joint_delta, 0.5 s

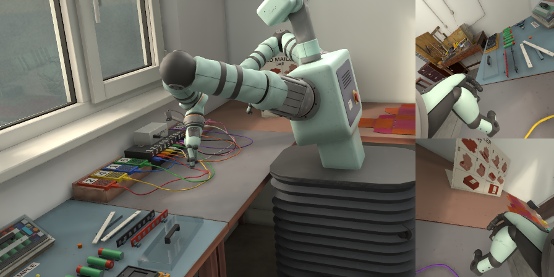R joints 108 76 -98 132 -133 135 -27, 379 -303 101, 15 -10 -98, -57 -82 0, 31, tips 12 9 91, 13 70 91, 5 37 62. L joints 120 74 -113 131 -122 123 -20, 379 300 103, 14 10 -99, 58 -82 0, 31, tips 13 -10 91, 13 -70 92, 5 -36 62. Torso joints 157. Base. Camera -233 1386 573, 43 -85 -30, -90 -42 -8

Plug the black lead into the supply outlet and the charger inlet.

R500499500500500501500499t500499499i500500500m500500499 L501503499502499501500501t500500501i500500500m500500500
